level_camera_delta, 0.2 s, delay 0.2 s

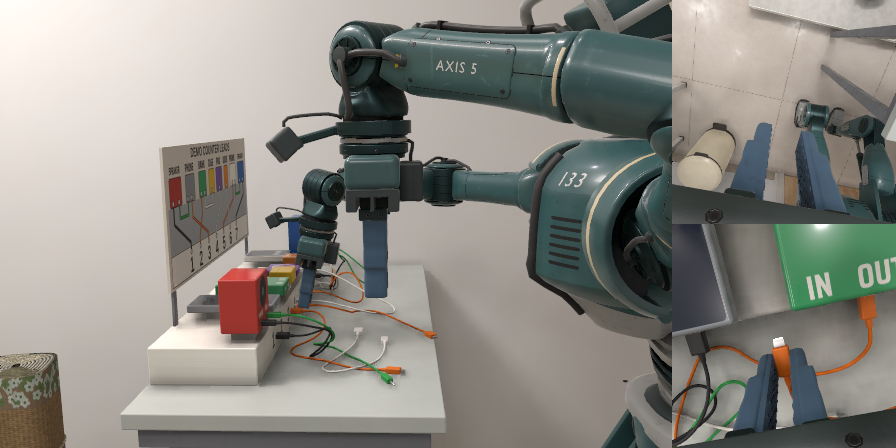R -66 319 1263, -20 98 1, 8 0 100, 12. L 34 151 662, 0 100 0, 9 0 100, 22. Base. Camera 392, 0 14 99, 100 3 0

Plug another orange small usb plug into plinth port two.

R488532500500501501488 L500499500
